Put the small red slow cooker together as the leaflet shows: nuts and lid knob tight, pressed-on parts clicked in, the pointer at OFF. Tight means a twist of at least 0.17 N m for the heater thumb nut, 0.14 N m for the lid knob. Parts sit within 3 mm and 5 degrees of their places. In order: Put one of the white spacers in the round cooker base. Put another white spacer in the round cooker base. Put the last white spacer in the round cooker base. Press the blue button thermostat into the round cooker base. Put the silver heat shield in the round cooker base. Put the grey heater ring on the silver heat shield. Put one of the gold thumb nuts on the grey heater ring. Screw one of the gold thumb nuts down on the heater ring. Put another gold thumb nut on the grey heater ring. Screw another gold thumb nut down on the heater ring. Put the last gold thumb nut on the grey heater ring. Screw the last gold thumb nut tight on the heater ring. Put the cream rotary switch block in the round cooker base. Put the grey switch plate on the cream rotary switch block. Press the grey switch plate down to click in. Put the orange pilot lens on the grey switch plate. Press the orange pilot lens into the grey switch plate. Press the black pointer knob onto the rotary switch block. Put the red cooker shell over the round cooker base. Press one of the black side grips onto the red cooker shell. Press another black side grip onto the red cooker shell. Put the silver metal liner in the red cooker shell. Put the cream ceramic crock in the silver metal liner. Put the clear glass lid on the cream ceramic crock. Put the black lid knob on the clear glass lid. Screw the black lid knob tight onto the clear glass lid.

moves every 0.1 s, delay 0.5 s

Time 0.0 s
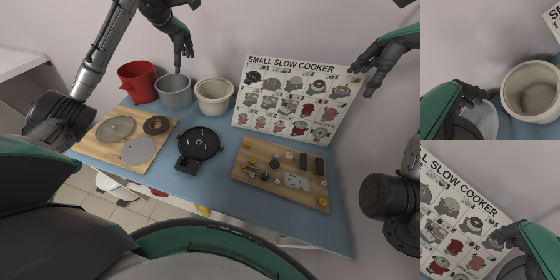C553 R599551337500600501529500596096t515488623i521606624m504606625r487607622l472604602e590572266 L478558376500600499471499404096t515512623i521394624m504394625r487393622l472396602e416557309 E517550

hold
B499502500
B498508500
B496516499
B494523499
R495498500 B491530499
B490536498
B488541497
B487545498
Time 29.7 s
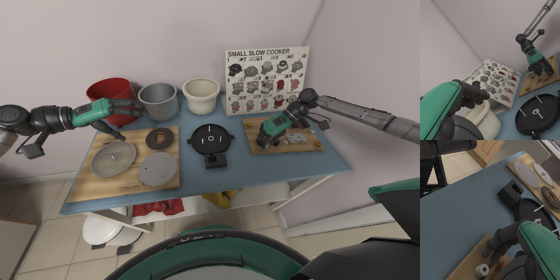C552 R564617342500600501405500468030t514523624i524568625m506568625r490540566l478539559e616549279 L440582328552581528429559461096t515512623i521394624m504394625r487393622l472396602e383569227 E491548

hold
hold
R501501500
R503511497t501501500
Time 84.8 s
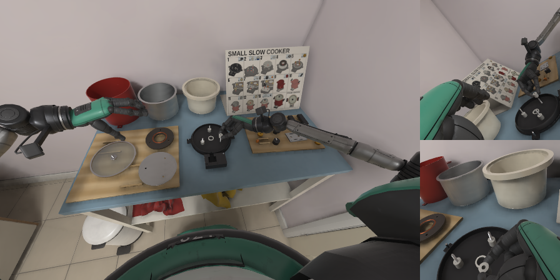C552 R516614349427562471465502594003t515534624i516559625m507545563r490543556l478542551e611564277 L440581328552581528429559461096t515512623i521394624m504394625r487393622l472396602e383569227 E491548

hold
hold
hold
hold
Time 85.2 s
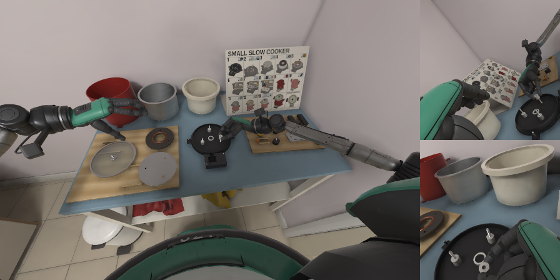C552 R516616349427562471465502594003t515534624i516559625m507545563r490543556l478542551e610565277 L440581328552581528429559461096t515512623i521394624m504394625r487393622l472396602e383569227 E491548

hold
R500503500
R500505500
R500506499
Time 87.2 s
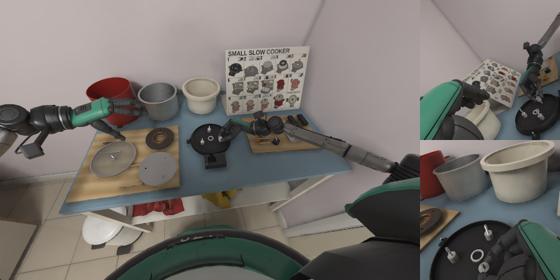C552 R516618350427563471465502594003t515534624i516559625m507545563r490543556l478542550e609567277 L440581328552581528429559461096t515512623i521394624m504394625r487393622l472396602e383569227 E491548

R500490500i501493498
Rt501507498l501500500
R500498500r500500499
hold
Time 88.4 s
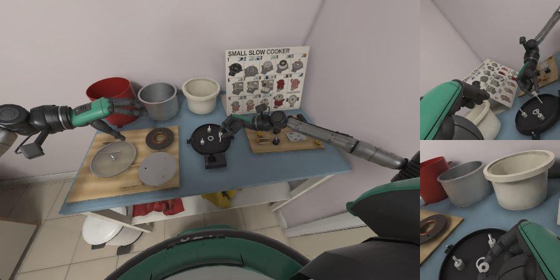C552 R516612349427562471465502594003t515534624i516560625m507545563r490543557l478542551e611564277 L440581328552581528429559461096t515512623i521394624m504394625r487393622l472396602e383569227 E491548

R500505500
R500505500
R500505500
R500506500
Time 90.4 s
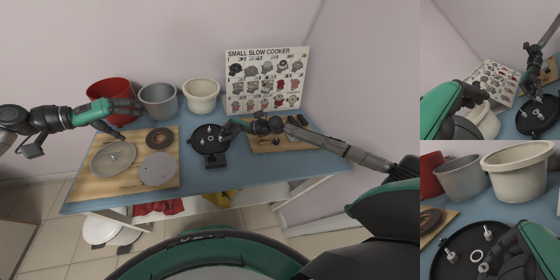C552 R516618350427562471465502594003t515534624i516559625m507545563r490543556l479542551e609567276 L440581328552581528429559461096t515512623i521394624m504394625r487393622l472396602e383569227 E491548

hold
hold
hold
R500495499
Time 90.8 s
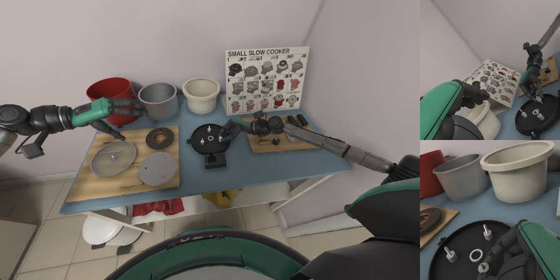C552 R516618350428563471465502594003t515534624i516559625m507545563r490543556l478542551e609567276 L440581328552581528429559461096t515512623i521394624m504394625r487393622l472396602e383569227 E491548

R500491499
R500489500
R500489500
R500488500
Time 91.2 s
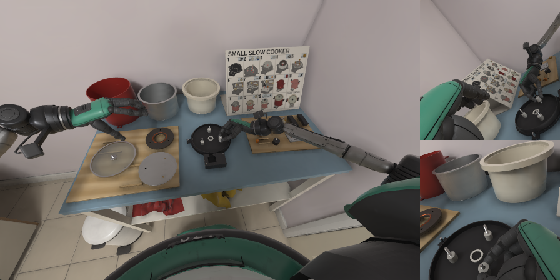C552 R516618350427562471465502594003t515534624i516559625m507545563r490543556l478542551e609567276 L440581328552581528429559461096t515512623i521394624m504394625r487393622l472396602e383569227 E491548

R500489500
R500494500
hold
hold
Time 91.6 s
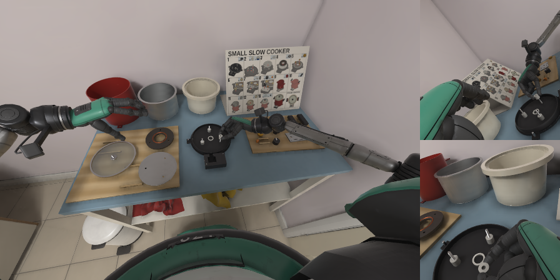C552 R516614350427562471465502594003t515534624i516559625m507545563r490543556l478542551e610565276 L440581328552581528429559461096t515512623i521394624m504394625r487393622l472396602e383569227 E491548

R500501499
R500503499500501501500
R500505499
R500505499
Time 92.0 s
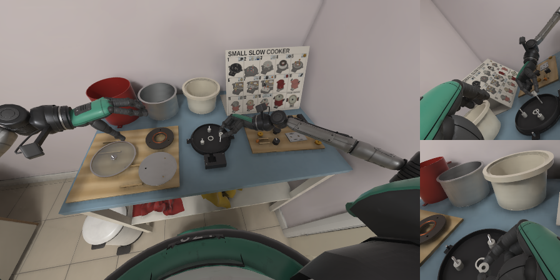C552 R516611350427562471465502594003t515534624i516559625m507545563r490543556l478542551e611564276 L440581328552581528429559461096t515512623i521394624m504394625r487393622l472396602e383569227 E491548

R500505499
R500505499
R500506499
R500506500
R500505500
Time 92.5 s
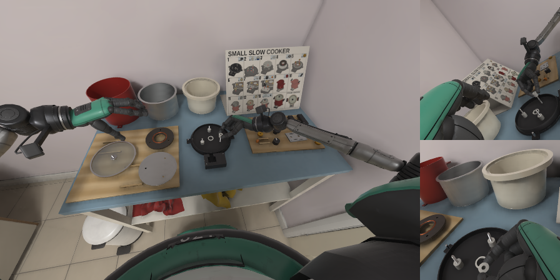C552 R516613349427562472465502594003t515534624i516559625m507545563r490543556l478542551e611565276 L440581328552581528429559461096t515512623i521394624m504394625r487393622l472396602e383569227 E491548

R500505500
R500505500
R500506499
R500506499
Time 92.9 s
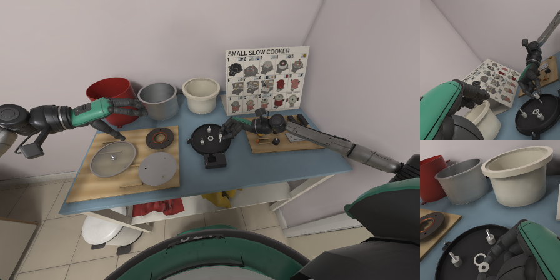C552 R516616349427562472466502594003t515534624i516559625m507545563r490543556l478542551e610566275 L440581328552581528429559461096t515512623i521394624m504394625r487393622l472396602e383569227 E491548

R500500500
hold
hold
hold
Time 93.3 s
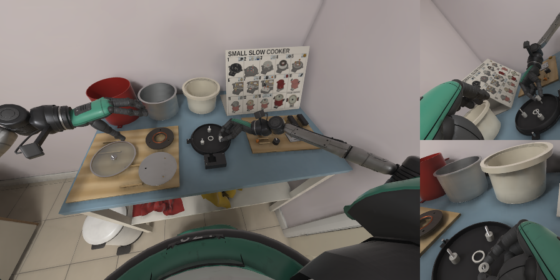C552 R516618349426562472465502594003t515534624i516559625m507545563r490543556l478542551e610568275 L440581328552581528429559461096t515512623i521394624m504394625r487393622l472396602e383569227 E491548

hold
hold
Rt501508498i501493498
R500501499
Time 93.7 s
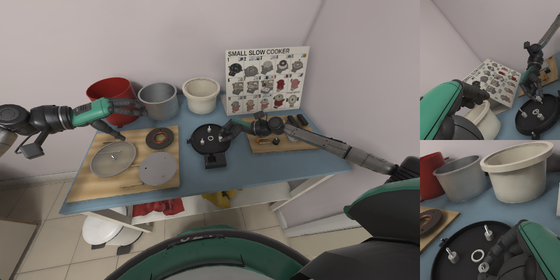C552 R516618349427562472465502594003t515534624i516559625m507545563r490543556l479542551e610568276 L440581328552581528429559461096t515512623i521394624m504394625r487393622l472396602e383569227 E491548

R500504499
R500506500
R500500500500500500500t501509497i501491497
hold
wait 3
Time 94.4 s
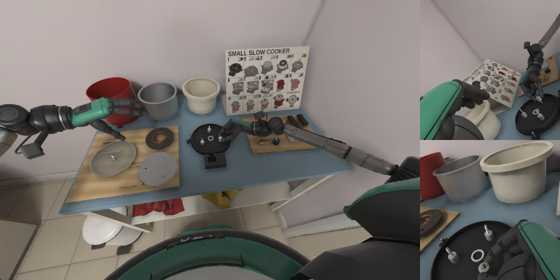C552 R516618350427562472466501594003t515534624i516559625m507545563r490543556l479542551e609568276 L440581328552581528429559461096t515512623i521394624m504394625r487393622l472396602e383569227 E491548

hold
R499495499499500501500t501507498i501493498
R500491499t501506498i501494498
R500488500m500500501r500499501
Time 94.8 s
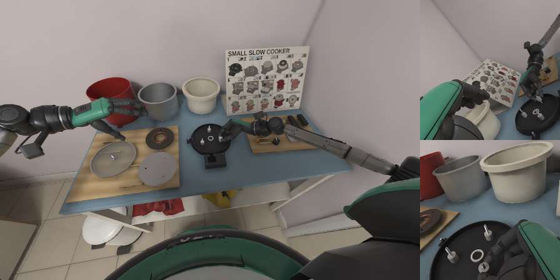C552 R516618349427562472466501594003t515534624i516559625m507545563r490543556l479542551e610568275 L440581328552581528429559461096t515512623i521394624m504394625r487393622l472396602e383569227 E491548

R500488500
R500488500
R500490500i501493498
R500494500
Rt501507498
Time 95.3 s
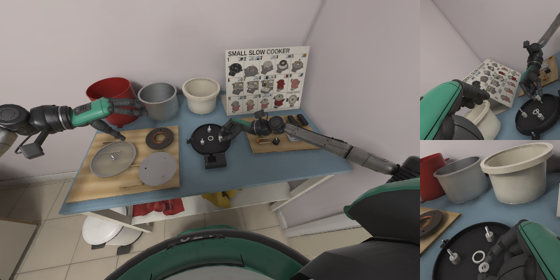C552 R516616349426562472466502594003t515534624i516560625m507545563r490543556l478542551e610566275 L440581328552581528429559461096t515512623i521394624m504394625r487393622l472396602e383569227 E491548

hold
Rm499500499r500501499
Rt501508498i501492498
R499502500501500500500
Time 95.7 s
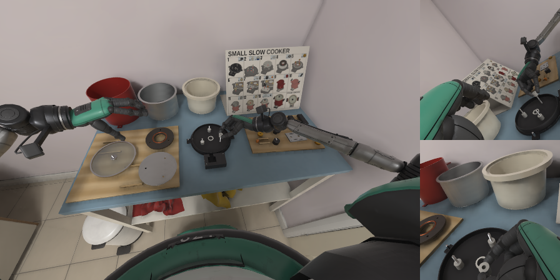C552 R516611349426562472466502594003t515534624i516560625m507545564r490542557l478542551e611565275 L440581328552581528429559461096t515512623i521394624m504394625r487393622l472396602e383569227 E491548

R499504500502501500500
R499505500503501500500i501491497
R500505500
R500505500t501509498
R500506500
R500506500
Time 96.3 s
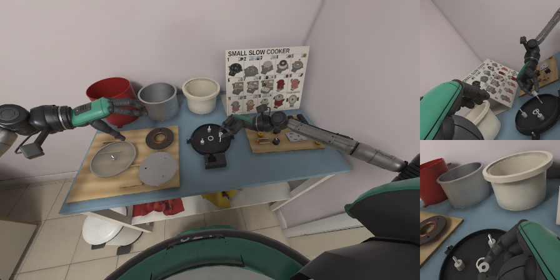C552 R516612349426562472466501594003t515534624i516560625m506545563r490543556l478542551e611565275 L440581328552581528429559461096t515512623i521394624m504394625r487393622l472396602e383569227 E491548

R499505500501501499500
R499505500502501497500
R499504500502500495500
R498505500502500493500
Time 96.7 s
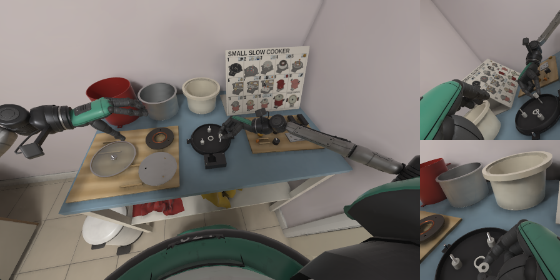C552 R516614349426562474466499594003t515534624i516559625m506545563r490543556l478542551e611566275 L440581328552581528429559461096t515512623i521394624m504394625r487393622l472396602e383569227 E491548

R498504500503500491500
R499504499503500491500
R498505499503500491500
R498505499504500490500e499493507
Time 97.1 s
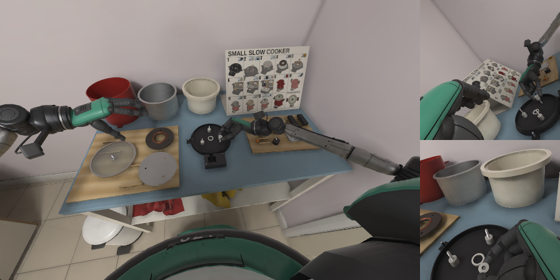C552 R516617350428565476467498594003t515534624i516559625m506545563r490543556l478542551e610566275 L440581328552581528429559461096t515512623i521394624m504394625r487393622l472396602e383569227 E491548

R498504500504500490500
R498503500503500491500
R498503500503500492500
R499502500502500494500
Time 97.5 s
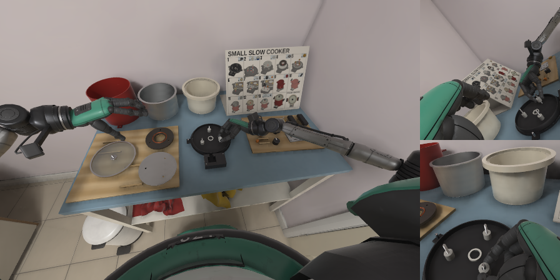C552 R516619349436574479467499594003t515534624i516559625m506545563r490543556l478542551e610563278 L440581328552581528429559461096t515512623i521394624m504394625r487393622l472396602e383569227 E491548

R500500500500500501500
hold
hold
hold
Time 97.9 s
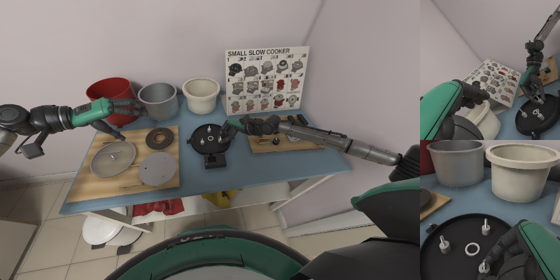C552 R516621350447583483467499594003t515534624i516559625m506545563r490543556l478542551e610562280 L440581328552581528429559461096t515512623i521394624m504394625r487393622l472396602e383569227 E491548

hold
hold
Rt502509497i501494498
R500500500499500501500t501504499i501497499
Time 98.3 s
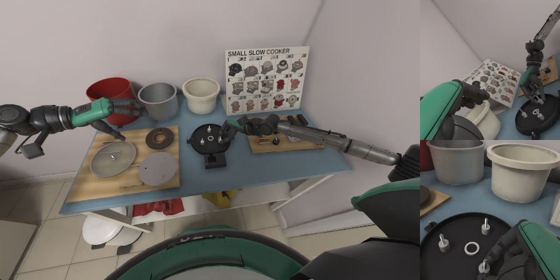C552 R516621350448584483467498594003t515534624i516559625m506545563r490543556l478542551e610562280 L440581328552581528429559461096t515512623i521394624m504394625r487393622l472396602e383569227 E491548

Rt500499500i500501500
hold
R499499500t500498500i500501500
Rt500498500i499502500
Rt500495500i499505500m500500501r500500501
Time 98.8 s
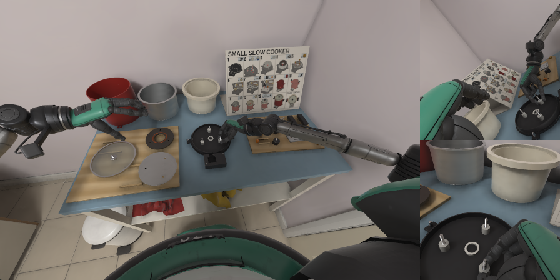C552 R516621349448583483467498594003t515534624i516559625m506545563r490543556l478542551e610562280 L440581328552581528429559461096t515512623i521394624m504394625r487393622l472396602e383569227 E491548

Ri499505500m500500502r500500503l500499504
Ri500504500m500499507r500498505l500499503
Rm500499505r500496505l500498506
Ri500501500m500498505r500498505
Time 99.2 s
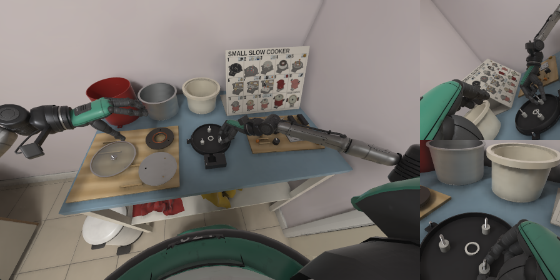C552 R516621349447583482467499594006t515531624i516560625m506545563r490543556l478542551e610562280 L440581328552581528429559461096t515512623i521394624m504394625r487393622l472396602e383569227 E491548

Rm500499504r500499504l501499504
R500499500
R500493500r500500502
R500486500m500501502
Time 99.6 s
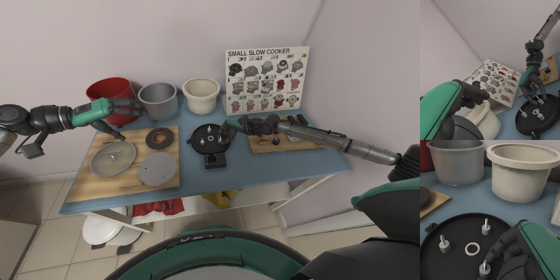C552 R515621349447583482467499594013t515527624i515566625m506543567r490542560l478540554e610562280 L440581328552581528429559461096t515512623i521394624m504394625r487393622l472396602e383569227 E491548

R501481500
R501478500
R500480499m500501502
R500484500
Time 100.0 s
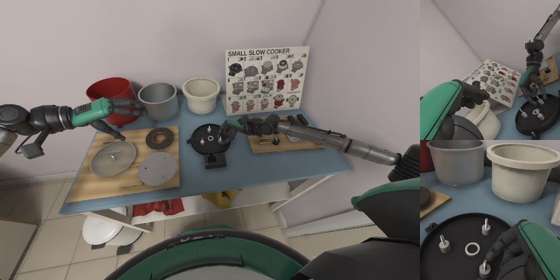C552 R515621349447583482467499594013t515527624i515567625m506542572r490540565l479539559e610562280 L440581328552581528429559461096t515512623i521394624m504394625r487393622l472396602e383569227 E491548

R500491500
R500497500500500500500
hold
hold
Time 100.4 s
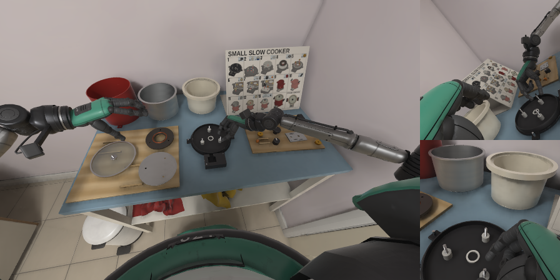C552 R516613349447583483467499594013t515527624i515567625m506543573r490540566l479539559e612559279 L440581328552581528429559461096t515512623i521394624m504394625r487393622l472396602e383569227 E491548

Ri500501500
Rt500493502i500509502m499500508
Rt500480502i501520502m499505526
Rt500469500i504529500m498538546
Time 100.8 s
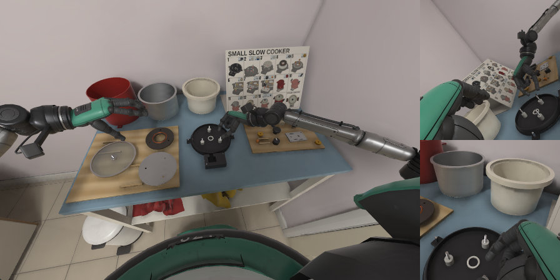C552 R516609349447583483467499594014t515527624i515567625m506544574r490540566l479539559e612558279 L440581328552581528429559461096t515512623i521394624m504394625r487393622l472396602e383569227 E491548

Rt500469497i507527497m501560540
Ri505517497m502547522
Ri504508498m501528503
Rm500511499
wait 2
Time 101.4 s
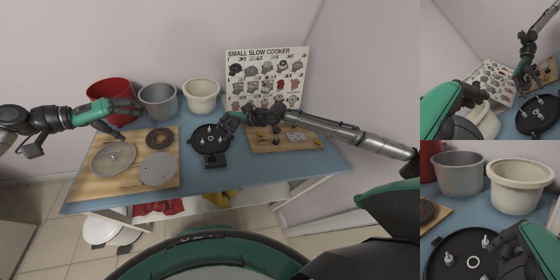C552 R516610349447583483467499594061t515502626i518593627m506563616r490540566l479539559e612558279 L440581328552581528429559461096t515512623i521394624m504394625r487393622l472396602e383569227 E491548

R503489501501500499500t500508501i500493501m500496500
R508480504501498498500t500514501i500488501m500490500
R523484510503495495500t500515501i500486501m500488500
R538494516506492492500t500513500i500489500m500488500
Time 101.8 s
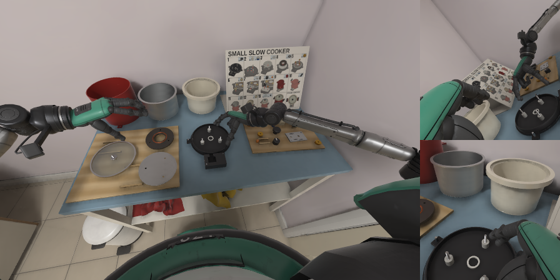C552 R516610349447583483467499594096t515488623i523605624m506605625r490540566l479539559e612558279 L440581328552581528429559461096t515512623i521394624m504394625r487393622l472396602e383569227 E491548

R546498519507490490500t500513500i500489500m500488500
R547498519506490490500t500514500i500489500m500488500
R547498519506490490500t500513500i500489500m500488500
R547499519507490490500t500510500i500488500m500488500
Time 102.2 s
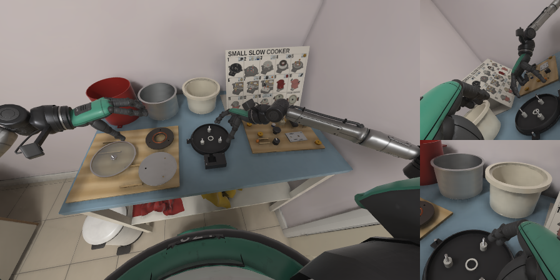C552 R518604351449584483465498594083t515499624i523595626m506599625r490540566l479539559e614555279 L440581328552581528429559461096t515512623i521394624m504394625r487393622l472396602e383569227 E491548

R547499519507490490500t500508500i500490500m500488500
R547499519507490489500t500502500i500494500m500495500
R547499519507490489500t500502500i500497500m500495500
R546499519507490490500t500502499i500497499m500498499e499496503
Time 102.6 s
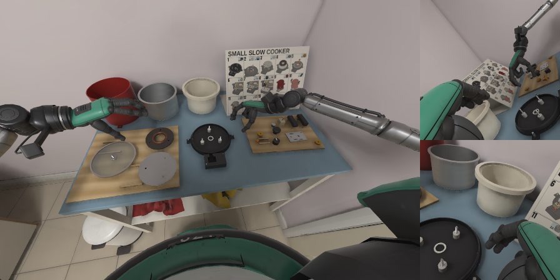C552 R538603358464592485452495588052t515515624i523581626m506583625r490540566l479539559e616551277 L440581328552581528429559461096t515512623i521394624m504394625r487393622l472396602e383569227 E491548

R545499518507490490500t500501500i500499500m500498500
R542499517506491490500t500502500i500499500m500499500
R532500513505493492500t501506499i500497499m500497499r500500498l500500498
R522499509503496495500t501500500i500501500m501500500r499500500l500500501
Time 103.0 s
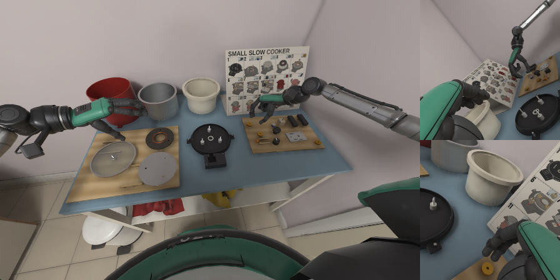C552 R560603367481598491439495579032t515523624i523570626m506571625r490540566l479539559e617550277 L440581328552581528429559461096t515512623i521394624m504394625r487393622l472396602e383569227 E491548

R511499504502498497500t500498500m500501500r500500501l500500501
R503500501501499499500r500500501
hold
hold
